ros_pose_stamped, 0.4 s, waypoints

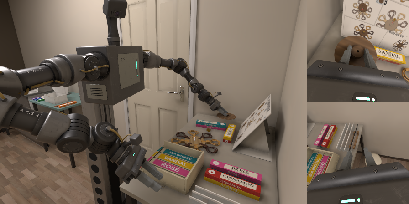R 434 -417 1049, 76 14 -64, 18 -98 0, 36. L 641 488 948, 80 -9 -60, -11 -99 -1, 36. Base. Camera 584 -793 1423, -36 88 -30, 93 37 -4
right_pose: {position: {x: 0.4337, y: -0.4171, z: 1.0492}, orientation: {x: -0.901, y: -0.083, z: -0.423, w: 0.039}}
right_gripper: {position: 0.0357}
left_pose: {position: {x: 0.6414, y: 0.4882, z: 0.9479}, orientation: {x: 0.893, y: -0.052, z: 0.447, w: 0.022}}
left_gripper: {position: 0.0361}
base: {forward: 0.0000, left: 0.0000, turn_left: 0.000}

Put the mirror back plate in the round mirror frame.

right_pose: {position: {x: 0.4338, y: -0.4172, z: 1.0492}, orientation: {x: -0.901, y: -0.083, z: -0.423, w: 0.039}}
left_pose: {position: {x: 0.5621, y: 0.3546, z: 0.9469}, orientation: {x: 0.880, y: -0.156, z: 0.442, w: 0.077}}
left_gripper: {position: 0.0263}
